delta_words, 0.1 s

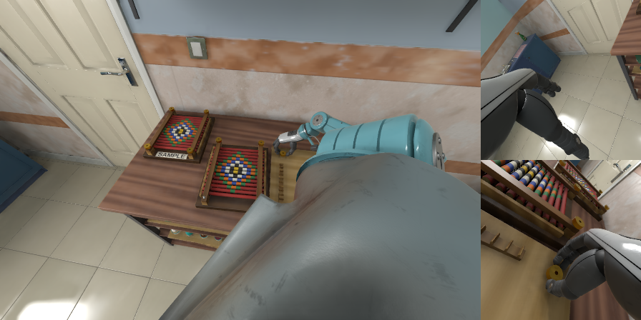R 200 586 514, 0 100 0, -92 0 40, 28, tips 15 26 124, 24 69 125, 6 69 124. L -458 312 -142, 0 100 0, 78 0 -62, 96, tips 15 12 123, 21 -106 124, 4 -106 125. Base. Head -52 51. Camera 1417, 0 78 63, 100 0 0

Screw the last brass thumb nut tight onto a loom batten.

R right 1 down 2 tipaway 0 close 3t500500501i500497500m500497501 L right 0 B500500500 E501500
